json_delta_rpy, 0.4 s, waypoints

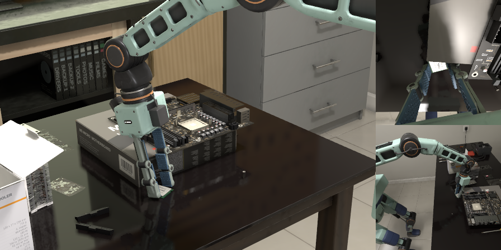R 615 154 774, -20 -9 -98, 37 -93 1, 39. Camera -322 778 1416, 73 -54 -42, -61 -80 -2

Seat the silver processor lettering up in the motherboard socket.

{"arm": {"position": {"x": 0.1, "y": 0.0, "z": 1.6}, "grip": 0.30}}
